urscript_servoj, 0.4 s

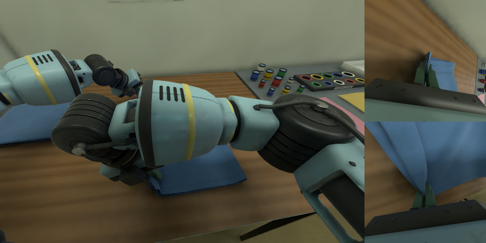R joints 124 -14 -86 90 -92 112 -93, 376 100 34, 10 -30 -95, 28 -91 31, 4. L joints 129 45 -100 82 79 -43 69, 733 259 33, 62 -25 -74, 26 -83 49, 6. Torso joints 278. Base. Head 8 45. Camera 233 11 381, 70 10 -71, 14 -99 0
servoj([2.1669, -0.2428, -1.5056, 1.5748, -1.6089, 1.9564, -1.6315]) # right
rq_move(245) # right
servoj([2.2461, 0.7899, -1.7501, 1.4335, 1.3774, -0.7427, 1.2114]) # left
rq_move(241) # left
set_torso([0.278])
set_base([0.000, 0.000, 0.0000])
set_head([0.1401, 0.7861])

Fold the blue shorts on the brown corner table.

servoj([2.1673, -0.2440, -1.5056, 1.5734, -1.6085, 1.9564, -1.6316]) # right
rq_move(208) # right
servoj([2.2438, 0.7920, -1.7498, 1.4393, 1.3625, -0.7389, 1.2210]) # left
rq_move(209) # left
set_base([0.000, 0.000, 0.0001])
